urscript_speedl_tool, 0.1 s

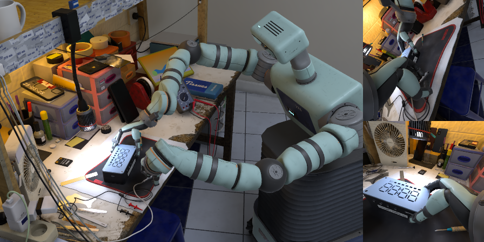R -196 746 969, -18 80 -58, -96 -1 29, 67, tips 10 -1 105, 20 81 107, 5 76 106. L -107 766 852, -4 100 6, 55 7 -83, 8, tips 15 -25 90, 15 -55 92, 5 -37 62. Camera 780, -1 55 84, 100 2 0

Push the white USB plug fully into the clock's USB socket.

speedl(in_tool([0.000, 0.000, 0.000, 0.00, 0.00, 0.00]), a=5) # right
rq_move(90) # right
set_thumb([0.000, 0.000, 0.000]) # right
set_index([0.000, 0.000, 0.000]) # right
set_middle([0.000, 0.000, 0.000]) # right
speedl(in_tool([0.000, 0.005, 0.008, 0.00, 0.00, 0.00]), a=5) # left
rq_move(228) # left
set_thumb([0.000, 0.000, 0.000]) # left
set_index([0.000, 0.000, 0.000]) # left
set_middle([0.000, 0.000, 0.000]) # left
